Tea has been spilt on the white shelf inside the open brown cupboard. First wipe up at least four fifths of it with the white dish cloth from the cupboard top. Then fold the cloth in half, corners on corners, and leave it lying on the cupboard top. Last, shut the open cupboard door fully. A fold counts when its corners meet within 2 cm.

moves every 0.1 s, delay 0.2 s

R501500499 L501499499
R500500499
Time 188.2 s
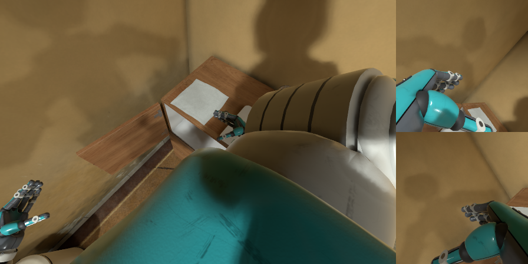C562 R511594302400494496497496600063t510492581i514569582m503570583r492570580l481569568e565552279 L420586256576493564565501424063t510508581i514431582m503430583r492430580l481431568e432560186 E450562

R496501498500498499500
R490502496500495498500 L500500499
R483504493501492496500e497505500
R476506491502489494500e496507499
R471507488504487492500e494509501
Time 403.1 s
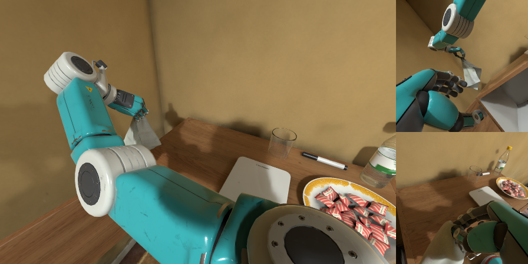C533 R461550349489579561599512503000t509531579i513539582m503540582r492535581l482536572e474545289 L448591259535556575496581442034t510491582i514447583m502447583r492446580l482445572e439570174 E440533

R504503477500515509500
R505503477500516509500
R505504477500516509500
R504506479499515508500
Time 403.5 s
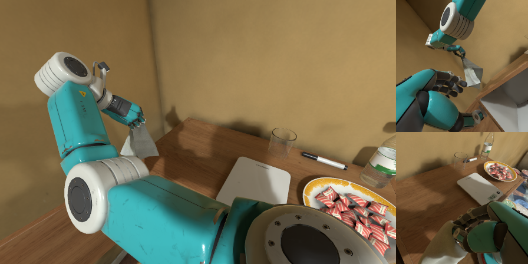C533 R462551341491577563596524483000t509531579i513539582m503540582r492535581l482536572e472548285 L448591259535556575496581442034t510491582i514447583m502447583r492446580l482445572e439570174 E440533

R504510482499513507500
R504517488500509505500
R504524495500505503500
R506523504
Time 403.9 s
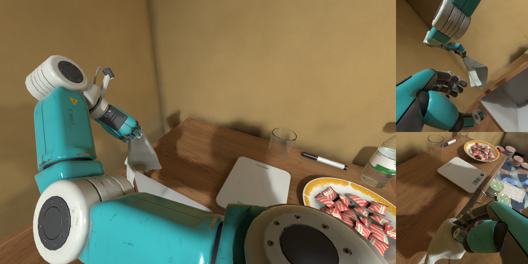C533 R463554332496577564586535463000t509531579i513538582m503540582r492535581l482536572e469549278 L448591259535556575496581442034t510491582i514447583m502447583r492446580l482445572e439570174 E440533

R509519511e508514510
R513513518e511512520
R515507524e514507525
R517504526
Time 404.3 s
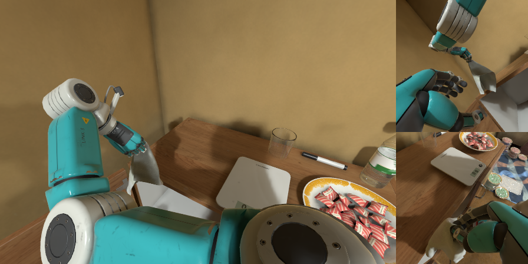C533 R465564333496577564583538460000t509531579i513539582m503540582r492535581l482536572e470555278 L448591260535556575496581442034t510491582i514447583m502447583r492446580l482445572e440569175 E440533

R517503526
R517502525
R517502525
R517503525
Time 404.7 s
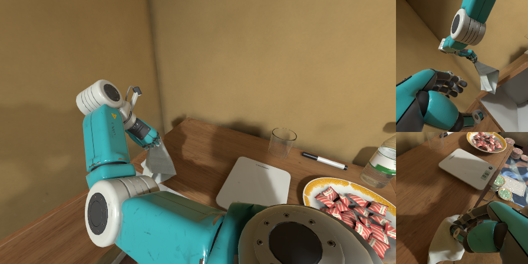C533 R471566344497577564583537460000t509531579i513539582m503540582r492535581l482536572e475556287 L448591259535556575496581442034t510491582i514447583m502447583r492446580l482445572e439569174 E440533

R516503523
R510501514
hold
hold
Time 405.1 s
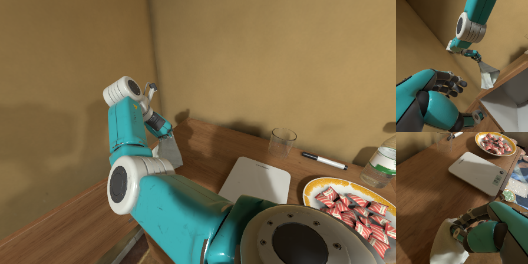C533 R478568355497577564583537460000t509531579i513539582m503540582r492535581l482536572e480553295 L448591259535556575496581442034t510491582i514447583m502447583r492446580l482445572e439569174 E440533

hold
hold
hold
R501498498
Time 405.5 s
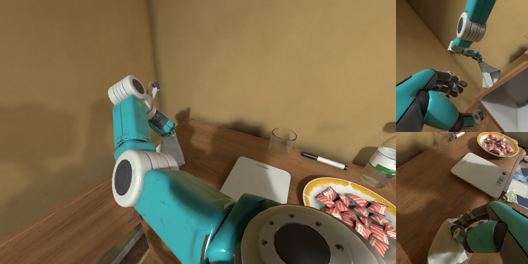C533 R478568356496577564583537460000t509531579i513539582m503540582r492535581l482536572e481552296 L448591259535556575496581442034t510491582i514447583m502447583r492446580l482445572e439570174 E440533

hold
hold
hold
hold
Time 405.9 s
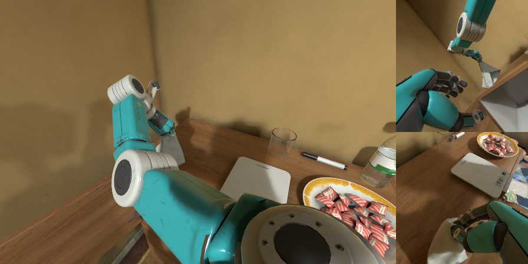C533 R478567356496577564583537460000t509531579i513539582m503540582r492535581l482536572e481552296 L448591259535556575496581442034t510491582i514447583m502447583r492446580l482445572e439569174 E440533

hold
hold
hold
hold
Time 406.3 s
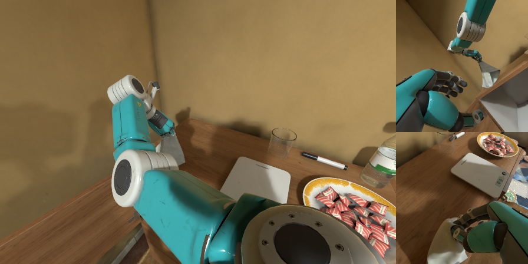C533 R478567356496577564583537460000t509531579i513539582m503540582r492535581l482536572e481552296 L448591259535556575496581442034t510491582i514447583m502447583r492446580l482445572e439569174 E440533

hold
R505501501501491494500
R509503503501482488500
R510503503500479486500
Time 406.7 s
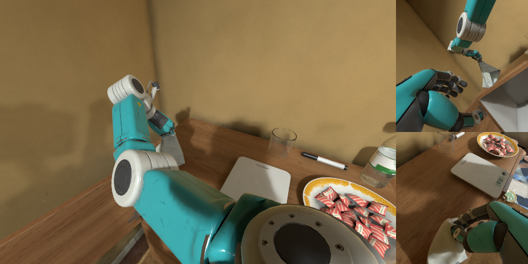C533 R478567356496577564583537460000t509531579i513539582m503540582r492535581l482536572e481552296 L448591259535556575496581442034t510491582i514447583m502447583r492446580l482445572e439569174 E440533

R510503503500479486500
R511503504501479485500
R511503504501479485500
R510503504501479485500
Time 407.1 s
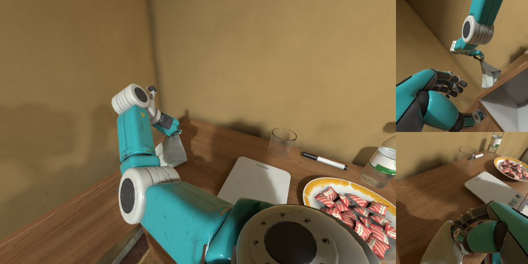C533 R482569358493578563597521486000t509531579i513538582m503540582r492535581l482536572e482560293 L448591259535556575496581442034t510491582i514447583m502447583r492446580l482445572e439569174 E440533

R510503504501479486500
R511503504500479486500e516519499
R510503504500479485500e522519502
R510503504501479485500e523517501
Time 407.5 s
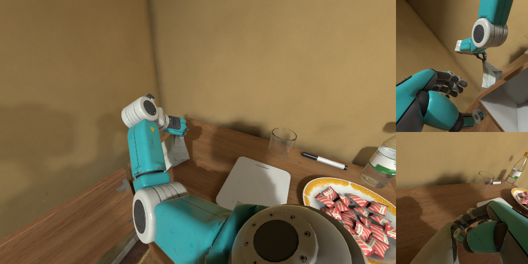C533 R485571360491579561599499517000t509531579i513538582m503539582r492535581l482536572e486569291 L448591259535556575496581442034t510491582i514447583m502447583r492446580l482445572e439569174 E440533

R510503504501479486500e520515499
R510503503500479486500e519513499
R510503503500479486500
R511503503501479486500
